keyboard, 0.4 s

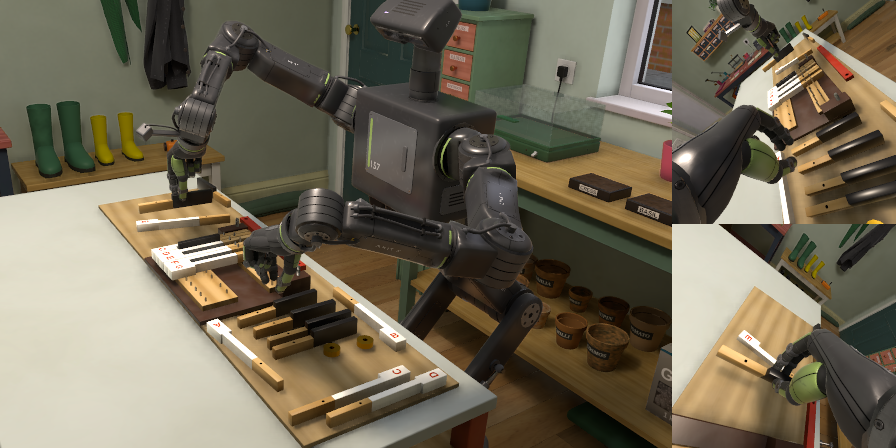R -322 555 1435, -1 100 0, -44 0 90, 7, tips 15 35 124, 25 57 125, 7 58 125, -10 42 57, -22 41 51. L -83 555 1042, -11 98 16, 62 20 -76, 15, tips 15 -31 124, 24 -62 125, 7 -62 126, -10 -40 66, -21 -39 60. Base. Camera 675, 1 40 92, 100 -4 0

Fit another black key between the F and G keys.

R> d21 r4 s29 q33 x7 ring -1 1 -1
